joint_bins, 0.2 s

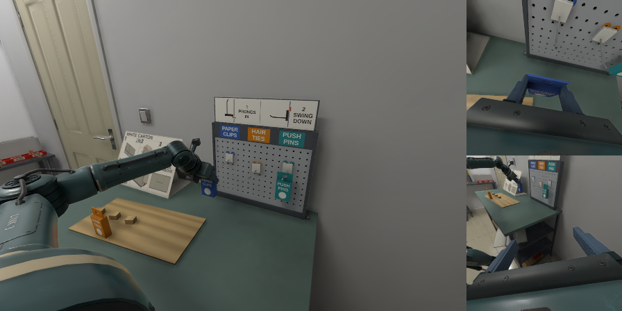R joints -4 47 32 119 -66 78 -60, 388 -293 250, 44 85 -28, 89 -38 26, 110. L joints 61 85 -58 96 67 -53 30, 534 537 192, 68 17 -71, 23 -97 -1, 56. Torso joints 402. Base. Head 39 21. Camera 101 59 529, 72 59 -36, 64 -77 0

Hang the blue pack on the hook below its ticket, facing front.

128 128 128 128 128 128 128 255 133 109 132 106 129 122 112 129 128 128 128 128 128 128
